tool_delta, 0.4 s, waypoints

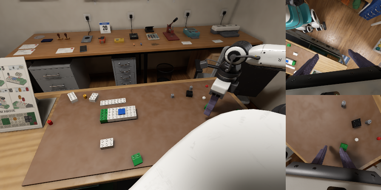R 295 449 396, 0 100 0, 62 0 79, 54. L -454 99 -147, 0 100 0, -73 0 -68, 128. Base. Head -43 43. Camera 1373, 0 68 73, 100 0 0

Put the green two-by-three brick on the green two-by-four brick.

R377596509500500538500 L500500500
